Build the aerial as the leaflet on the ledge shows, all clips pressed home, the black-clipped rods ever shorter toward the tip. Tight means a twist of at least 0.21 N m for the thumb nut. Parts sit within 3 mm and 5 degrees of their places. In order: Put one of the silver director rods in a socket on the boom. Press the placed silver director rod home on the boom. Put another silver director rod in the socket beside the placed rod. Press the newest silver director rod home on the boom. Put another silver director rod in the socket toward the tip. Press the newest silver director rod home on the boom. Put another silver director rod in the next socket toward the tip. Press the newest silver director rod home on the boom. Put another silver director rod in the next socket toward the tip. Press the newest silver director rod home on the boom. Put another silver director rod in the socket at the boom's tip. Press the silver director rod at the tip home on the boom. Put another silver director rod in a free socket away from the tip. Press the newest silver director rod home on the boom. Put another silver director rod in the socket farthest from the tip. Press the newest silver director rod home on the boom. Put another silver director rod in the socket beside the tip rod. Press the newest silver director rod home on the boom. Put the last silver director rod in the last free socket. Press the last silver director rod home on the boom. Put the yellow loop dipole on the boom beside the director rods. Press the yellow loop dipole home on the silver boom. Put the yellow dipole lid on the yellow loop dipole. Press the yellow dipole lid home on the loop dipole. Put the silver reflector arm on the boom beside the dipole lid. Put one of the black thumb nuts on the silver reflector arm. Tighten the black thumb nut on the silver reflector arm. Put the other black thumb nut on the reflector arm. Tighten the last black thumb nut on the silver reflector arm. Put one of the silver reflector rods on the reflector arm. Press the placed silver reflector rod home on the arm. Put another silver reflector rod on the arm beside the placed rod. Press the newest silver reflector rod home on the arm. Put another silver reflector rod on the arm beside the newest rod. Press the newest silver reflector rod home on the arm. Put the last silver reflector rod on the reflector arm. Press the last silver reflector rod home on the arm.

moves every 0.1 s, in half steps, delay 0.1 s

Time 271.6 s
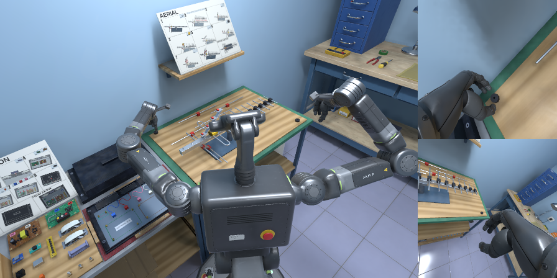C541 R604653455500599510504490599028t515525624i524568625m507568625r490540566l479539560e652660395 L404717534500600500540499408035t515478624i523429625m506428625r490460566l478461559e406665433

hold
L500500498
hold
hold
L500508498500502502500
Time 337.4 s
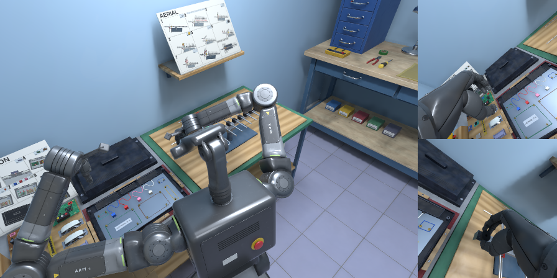C541 R455694463500600500465500594020t515530624i524565625m506564625r490543556l478541551e538623450 L384653388495600508553510416035t515478624i523428625m506428625r490460566l479461560e372658311

R504500500500604500500
R504500500500594500500t502511497i499495499m500495499e413496467
R504500500500564500500t500504499i500499500m500499500
Rt499500500i500501500m500501500
R504498500498496498500t500499500i500502500m500502500
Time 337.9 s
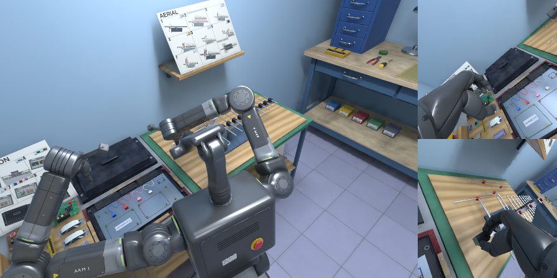C541 R455694463499600501538499593021t514528625i524565625m506564625r490543556l478541551e522622444 L383653388495600508553510416035t515478624i523428625m506428625r490460566l479461560e372658311

R504498498498480498500t500499500i500503500m500503500
R502496498500474500500t500499500i500503500m500503500
R502496498500472502500t500498500i500503500m500503500
R502494498500470500500t500498499i500501500
R502494498500470500500
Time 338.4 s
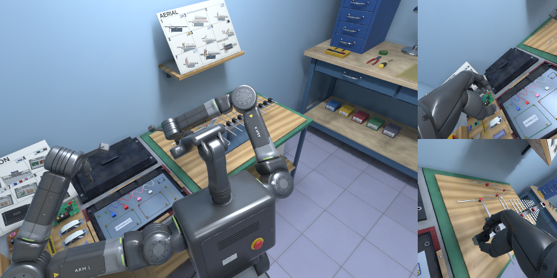C541 R455694463500600500520500598029t515525625i524569625m507569625r490543556l478541551e527622446 L384653388495600509553510416035t515478624i523428625m506428625r490460566l479461560e372658311

R502494500500472500500t500498500m500501500r500499502l501498502
R502496500500464500500i500501500r500498506l500498505e530498509
R502498500498434500500m500501500r500499505l500499504
R504498500498404500500r500499503l500500503e587524535
R504500500500390502500r500498504
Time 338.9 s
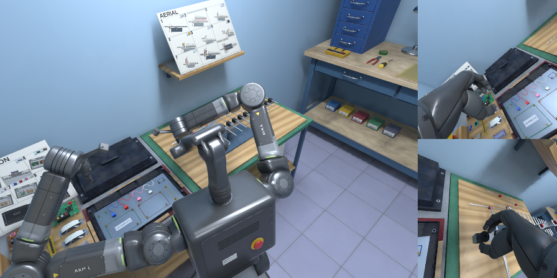C541 R455693463501600500485500599032t515523624i524570625m507570625r490541561l478539555e535622449 L383653388495600509553510416035t515478624i523428625m506428625r490460566l479461560e372658310

R504498500500390502500l500500502
R502498500500398502500e573558533
R502496500500408502500r500500502l500500502
R500496498500412500500t500506500i500496500m500495500r500501502l501499503
R502498500500412500500i500490500e518592539
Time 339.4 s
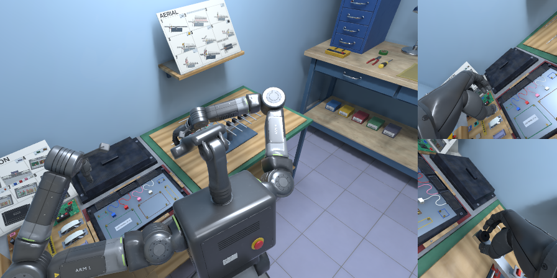C541 R455693463500600500412500547032t515523624i524570625m507570625r490539565l478540557e555635458 L384653388495600508553510416035t515478624i523428625m506428625r490460566l479461560e372659311

R502498500500416502500t500505500m500495500e498612542
R504500502500440502500t501500500i500496500m500495500
Rt500504499i499500500m500498500e490542512
R504498498502522500500t500511497i499497499m500496498r500500497l500501498
R506500498500564500500t500518495i499493498m499494497l501500497
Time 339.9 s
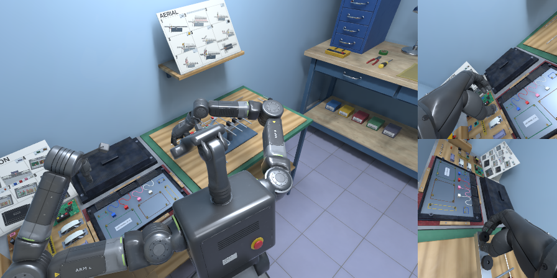C541 R455693463500600500400500490022t516527625i524564626m507564626r490540566l479539560e556655466 L383653388495600508553510416035t515478624i523428625m506428625r490460566l479461560e372659311

R504498498500586500500t501518495i499492497m499493497r500500497l501500497
R504498500500592500500i498490497m499491496r500500497l501500497
R502498500500596500500r500500497e465438481
R502498500500604500500t503516495m500491497r500500497l500500498
R504498500500610500500r500500497l500500498
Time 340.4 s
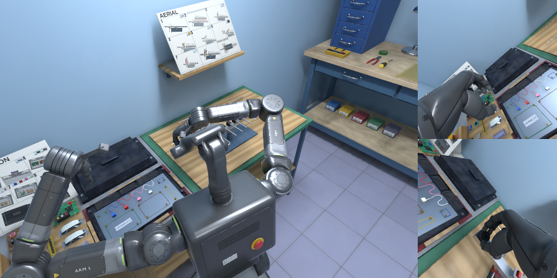C541 R455693463500600500424500565019t514530624i524564625m506564625r490540561l479539555e550641461 L383653388495600509553510416035t515478624i523428625m506428625r490460566l479461560e372658311

R504498500500614500500e405450472
R504498500500614500500r500501497l500501498e399452464
R504498500500614500500e394462458
R504498500500608500500t501513497i499493498m500494498
R504498500500572500500t500504499i500498499m500498499r500499501l500500501
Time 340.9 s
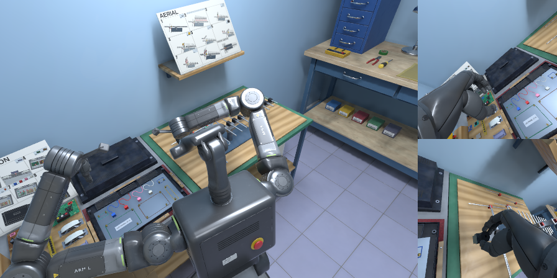C541 R455693463500600500516500599019t515529624i524563625m506564625r491541557l479540552e526631453 L383653388495600508553510416035t515478624i523428625m506428625r490460566l479461560e372658311

R504498500500526500500t500499500i500501500m500501500l500499501
R506498498500464500500i500502500m500501500e522496505
R504498498500414500500t501499500i500503500m500502500
R504498500500390500500t500499500i500503500m500503500e595512530
R502498500500384500500t499496500i500505500m500505500r500500501l500500501
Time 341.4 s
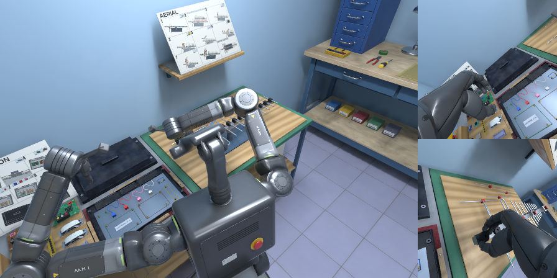C541 R455693463500600500500500600025t516526625i524566625m506566625r491540558l478539553e535632456 L384653388495600509553510416035t515478624i523428625m506428625r490460566l479461560e372658311

R502498498500382500500r500500502l500500502
R502498498500384502500t500498500m500502500r499501505l500501504e593554528
R502496498500392502500l500500503
R502496498500400502500r500500502l500500503
R500496500500406502500r500500502e535554517
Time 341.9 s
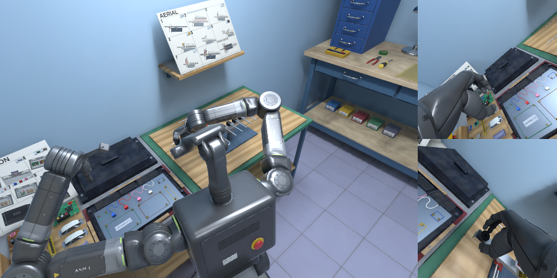C541 R456694463501600500420501560032t515523624i524571625m506570625r490540563l478540557e553642462 L384653388495600508553510416035t515478624i523428625m506428625r490460566l479461560e372659311

R500496502500408502500i499499500r500500502l501500502
R502496500500406502500t500503500i499497500m500497500r500500502e491586524
R502500500500402502500t500505500i500491500m500495500e467602525
R504502502500400500500t500505500i500495500m500495500r500500501
R502498500500428502500t500505500i500494500m500495500
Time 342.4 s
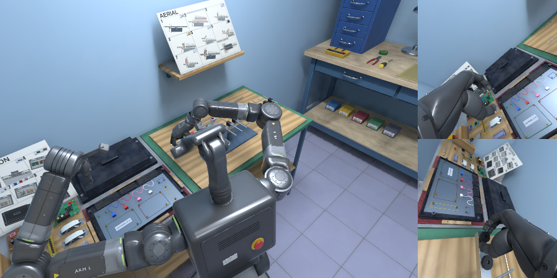C541 R455693463501600500402501479026t515526624i524567626m506568625r490540565l479539559e554661467 L384653388495600509553510416035t515478624i523428625m506428625r490460566l479461560e372658310

R502498498500468502500t500499500i500498500m500495500
R504498498500526500500t500504499i500497499m500499499
R506498500500574498500t500511497i499495498m500498498r500500498l500500499
R506498500502596500500t501518495i499493497m500495497r500500497l500500497
R504496500502598502500t502517495i498491497m500492497r500500497
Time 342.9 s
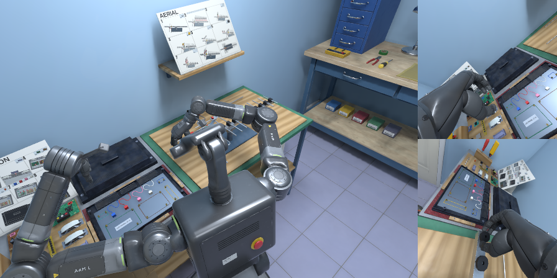C541 R455693463501600500402501480021t515529624i524565626m506565625r490540565l479539559e555661467 L384653388495600509553510416035t515478624i523428625m506428625r490460566l479461560e372658310

R502496498500596502500m500491497r500500497l501501497
R502496498500596502500r500500497e490444488
R502496500500596500500r500500497l501501498e469432485
R502496500500602500500t503515496r500500497l500500498
R502496500500612500500e423436479
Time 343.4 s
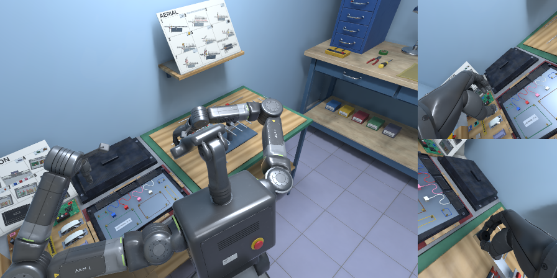C541 R455694463500600500417501555020t515530624i524565625m506564625r490540561l479540555e554650465 L384653388495600508553510416035t515478624i523428625m506428625r490460566l479461560e372659311

R502498500500616502500t502515495r500501497l500500498
R502496500500616500500
R502496500500614500500e395474470
R504498498500610500500t501516495m500493497r499501499l500501499e406464460
R504496498502574500500
